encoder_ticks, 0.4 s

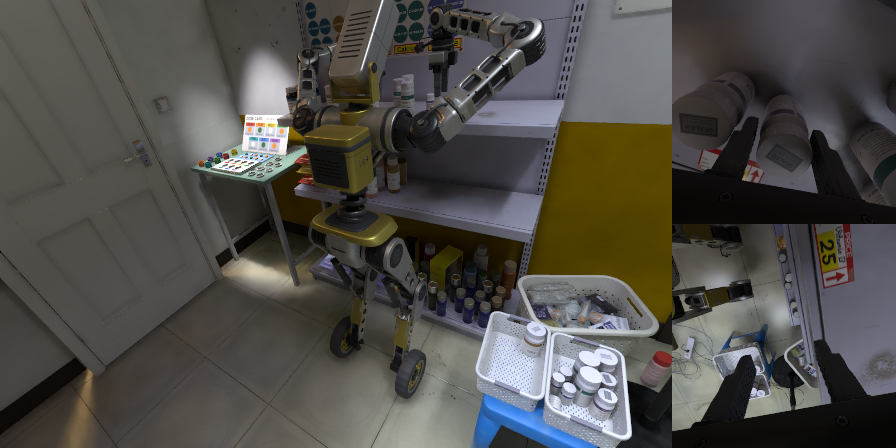R joints 135 38 -95 104 130 -103 -26, 340 -136 1202, 0 0 -100, 100 9 0, 57. L joints 133 32 -127 69 -53 93 42, 516 252 1149, 0 0 -100, 27 -96 0, 49. Torso joints 408. Base. Camera -744 -591 1448, 61 59 -53, 61 -77 -15
3582,2480,966,3231,3529,877,1754,57,3557,2407,598,2829,1445,3107,2523,49,408,0,0,2048

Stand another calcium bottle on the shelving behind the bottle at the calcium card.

3582,2479,966,3231,3529,877,1754,57,3602,2382,622,2793,1465,3182,2529,49,408,0,0,2048
